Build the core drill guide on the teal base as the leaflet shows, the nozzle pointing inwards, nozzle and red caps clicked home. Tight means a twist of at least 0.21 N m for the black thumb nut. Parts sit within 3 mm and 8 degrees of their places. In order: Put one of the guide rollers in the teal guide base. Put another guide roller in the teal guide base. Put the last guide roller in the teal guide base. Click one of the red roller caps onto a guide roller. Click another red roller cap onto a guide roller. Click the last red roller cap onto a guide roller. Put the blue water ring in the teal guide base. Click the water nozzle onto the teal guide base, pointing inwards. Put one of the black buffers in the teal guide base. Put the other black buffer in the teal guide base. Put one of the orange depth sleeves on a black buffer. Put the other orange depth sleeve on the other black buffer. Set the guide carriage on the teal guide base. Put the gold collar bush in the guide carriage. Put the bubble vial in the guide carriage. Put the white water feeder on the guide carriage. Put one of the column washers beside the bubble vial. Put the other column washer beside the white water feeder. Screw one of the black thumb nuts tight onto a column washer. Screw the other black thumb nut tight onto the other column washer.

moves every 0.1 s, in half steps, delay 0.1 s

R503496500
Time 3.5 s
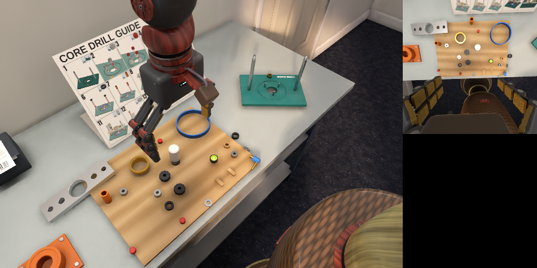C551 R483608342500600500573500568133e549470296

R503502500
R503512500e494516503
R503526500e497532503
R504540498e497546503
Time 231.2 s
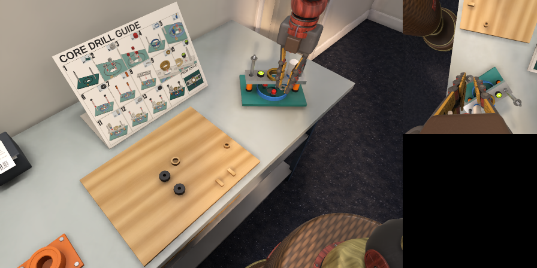C551 R559629415499600500416500555020e569509322

R565448583501496499500
R565454586501494499500
R565464586501494499500
R557492576
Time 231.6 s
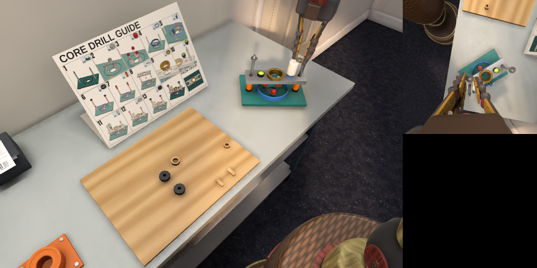C551 R571621431500600500415500552020e573514334

R547518561503502500500
R528534535
R510532510
R498520496
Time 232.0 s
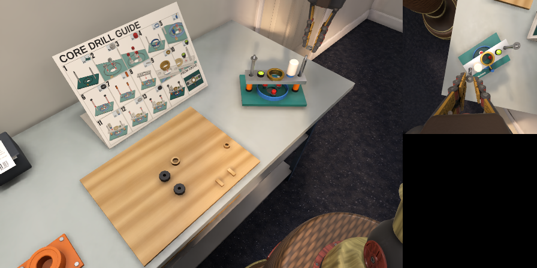C551 R580625442499600500415499552020e576519342

R497504494501500499500
hold
hold
hold
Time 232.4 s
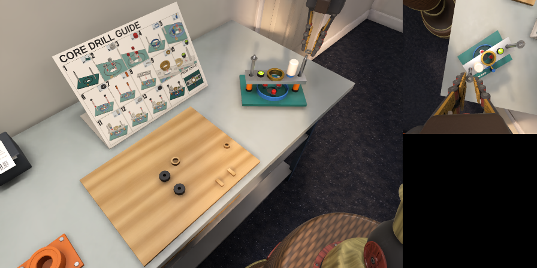C551 R579627442500600500415500552020e576519342

hold
R498496496
R498496493
hold
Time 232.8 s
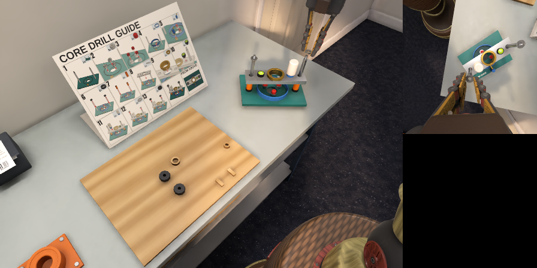C551 R579627441500600500415500552020e576519342

hold
hold
R499506499
R497514497
R497518497
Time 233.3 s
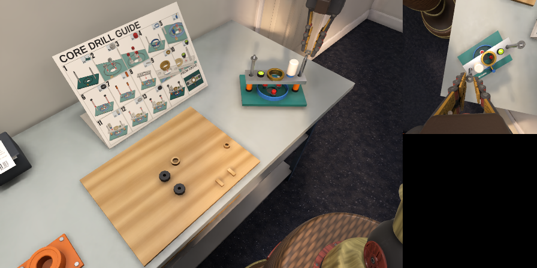C551 R579628441500600500415500552020e576519342

R497516497
R500514497
R500512497500500500510
R500506497500500500508
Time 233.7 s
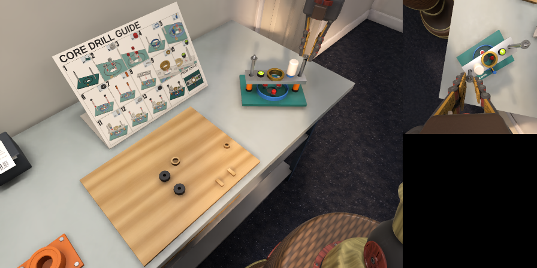C551 R579632441500600500415500552020e576520344

hold
R500496497
hold
hold
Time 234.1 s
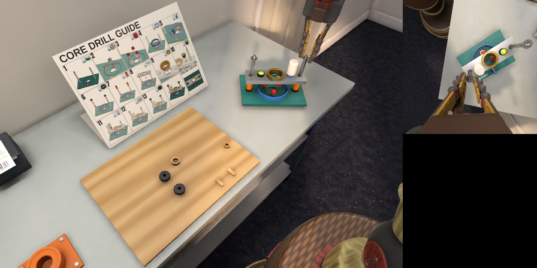C551 R579633441500600500415500552028e575521344

hold
R497490494
R495486490501500501485
R497486492
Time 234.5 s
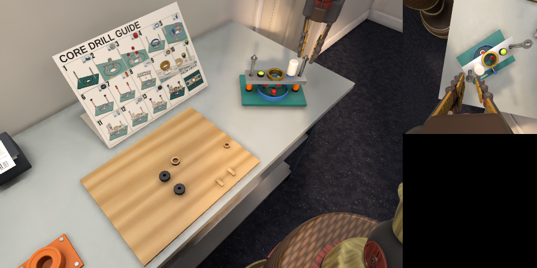C551 R578632441500600500415500552027e575520343

R500492494500500500500
Re499496510
R499498499
R500504497
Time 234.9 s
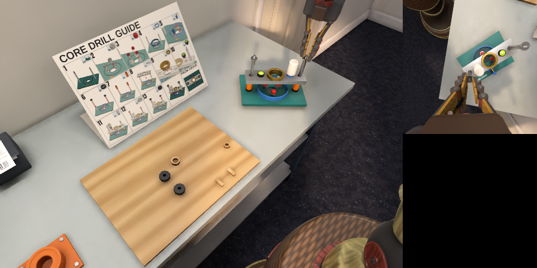C551 R578631440500600500415500552013e575519343

R498508496
hold
R500502497
R501502501
